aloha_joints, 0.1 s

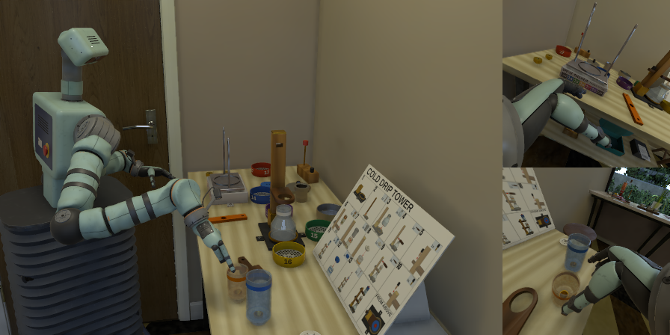R joints -36 44 51 119 57 -97 128, 198 -685 925, 45 -15 -88, -32 -95 -1, 61, tips 13 -11 103, 13 89 104, 6 37 62. L joints -4 16 -36 132 27 -52 88, 334 -22 876, 8 -92 -39, -99 -13 11, 81, tips 13 10 103, 18 -89 104, 3 -90 105. Torso joints 238. Base. Camera -366 -1604 1570, 53 77 -35, 82 -57 0
[-0.077, 0.276, -0.632, 2.303, 0.465, -0.916, 1.537, 1.00, 0.013, 0.010, 0.103, 0.018, -0.089, 0.104, 0.003, -0.090, 0.105, -0.626, 0.773, 0.893, 2.077, 0.987, -1.691, 2.242, 0.75, 0.013, -0.011, 0.103, 0.013, 0.089, 0.104, 0.006, 0.037, 0.062, 0.238, 0.000, 0.000, 0.000]

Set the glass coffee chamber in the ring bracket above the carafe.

[-0.077, 0.276, -0.632, 2.302, 0.465, -0.916, 1.537, 1.00, 0.013, 0.010, 0.103, 0.018, -0.089, 0.104, 0.003, -0.090, 0.105, -0.622, 0.772, 0.885, 2.074, 0.980, -1.689, 2.243, 0.68, 0.013, -0.003, 0.105, 0.013, 0.087, 0.105, 0.006, 0.037, 0.062, 0.238, 0.000, 0.000, 0.000]
